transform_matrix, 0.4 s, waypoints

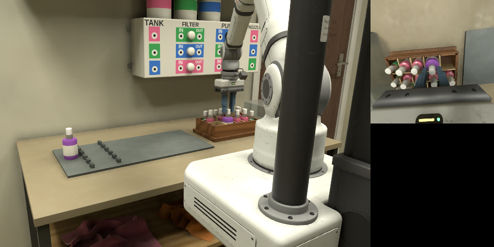R 581 -251 112, 0 0 -100, 1 100 0, 25. Base. Camera -368 515 382, 83 -50 -26, -51 -86 2
matrix: -1.000 0.009 0.000 0.581 0.009 1.000 -0.003 -0.251 0.000 -0.003 -1.000 0.112; gripper: 0.025
base: 0.000 0.000 0.000

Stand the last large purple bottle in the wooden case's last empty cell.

matrix: -1.000 0.009 0.000 0.583 0.009 1.000 -0.003 -0.208 0.000 -0.003 -1.000 0.167; gripper: 0.032
